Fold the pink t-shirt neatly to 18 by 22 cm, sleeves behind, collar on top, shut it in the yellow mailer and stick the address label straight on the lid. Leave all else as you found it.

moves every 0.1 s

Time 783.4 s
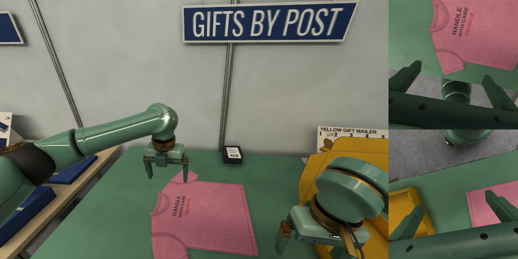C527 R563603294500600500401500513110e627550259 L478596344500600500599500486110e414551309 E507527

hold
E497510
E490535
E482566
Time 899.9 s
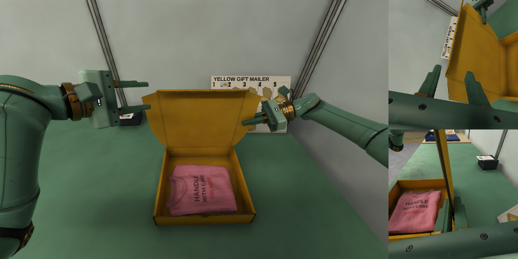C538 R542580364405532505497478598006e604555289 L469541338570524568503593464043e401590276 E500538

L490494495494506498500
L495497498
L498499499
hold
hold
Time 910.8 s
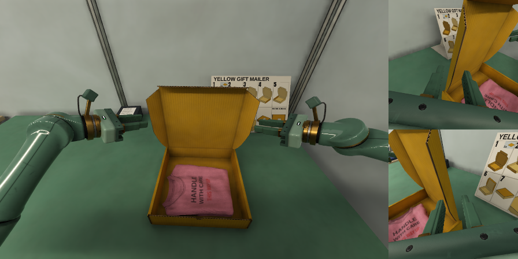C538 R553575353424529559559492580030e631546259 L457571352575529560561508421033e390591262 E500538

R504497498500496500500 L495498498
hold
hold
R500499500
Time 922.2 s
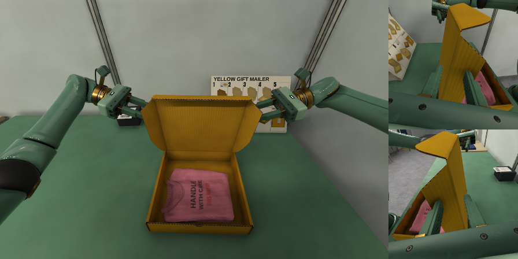C538 R543563350405529489484483597038e611545284 L464563353594529484479517404038e406568292 E500538

R493499497500496499500 L507499497500504501500
R493500497500496499500 L507499497500504500500
R493500497500496500500 L507500496500504500500
R493500496500496500500 L507500496500504501500
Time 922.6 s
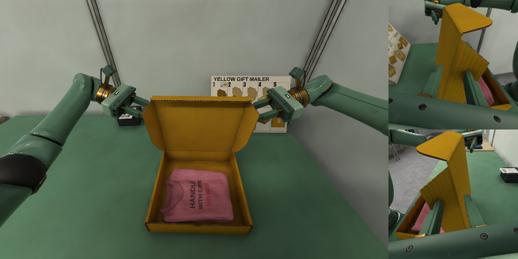C538 R541563349406529483478483596038e609545287 L467563352593529478473516405038e408566294 E500538

R492500496500496499500 L507500496500504501500
R492500496500496499500 L507500496500504501500
R492500497500497499500 L508500496500504501500
R492500497500497500500 L508500496501503500500
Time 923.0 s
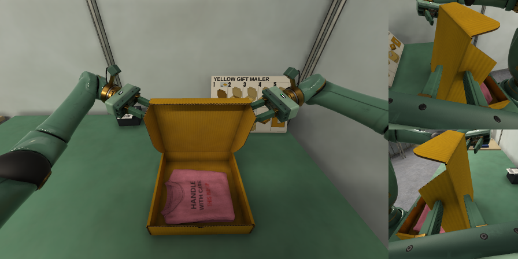C538 R538563348407531478472484595038e606544289 L470563350591531473467516407038e411564295 E500538

R492499497500496500500 L508500496501503500500
R492499497501496499500 L508501496500503501500
R495500495502498499500 L506500495502502501500
R496501492504500500500e509497494 L504501492504501500500
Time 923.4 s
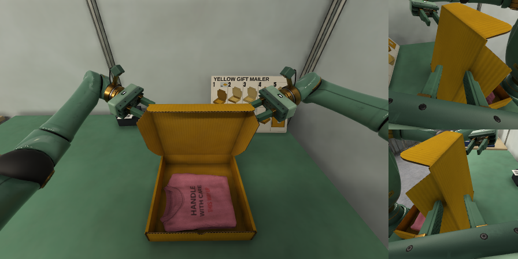C538 R536563346409532474468482593038e604544290 L472564348590532470463518409038e412564296 E500538

R496503489506500500500 L503503489505499499500
R497504487507500500500 L502504487506499499500
R497504486507500500500 L502505485508499500500
R497505486508500500500 L503506485509499500500e492521487
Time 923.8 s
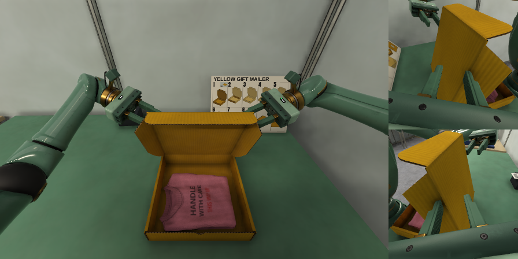C538 R536565341409535477467473590039e610543286 L472565343590534473463527411038e408570292 E500538

R497506485508500500500 L502507485508499500500
R497507485508501500500 L502508485508499500500
R497507486508501500500 L503509485509499500500
R498507486509500500500 L502509485509499500500
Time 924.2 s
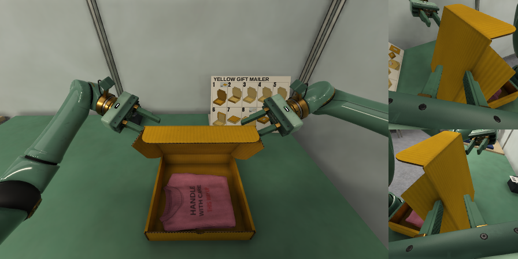C538 R535568335409537482467462587038e616545280 L472568337590537478464538415038e404578287 E500538

R498507486509500501500 L502510485508499500500
R500508486508500500500 L500508485508499500500
R500508486507500500500 L500507486508500500500
R500507488507499500500 L500508488507500500500
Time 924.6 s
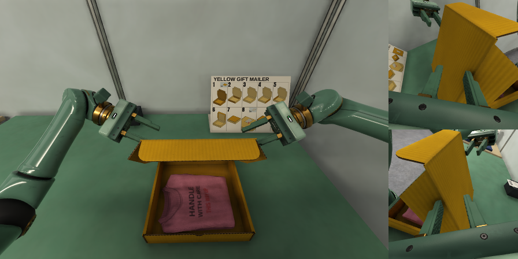C538 R535571330409539486467452581038e621546275 L472571331591539484465548419037e402584281 E500538

R500506490506499500500 L500508489506500500500
R500505492505500500500 L500507491505500500500
R500503495 L500506495
L500505497501501501500
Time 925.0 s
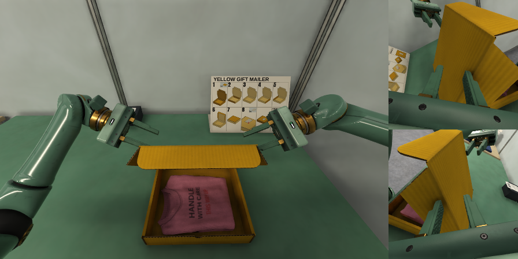C538 R535573327409539488467447578038e623547271 L472572329591539486466552422036e401588277 E500538

L500505499
hold
L500505500
R500498504498500499500 L500503503499501502500
R501495509495500499500 L499501508496501502500
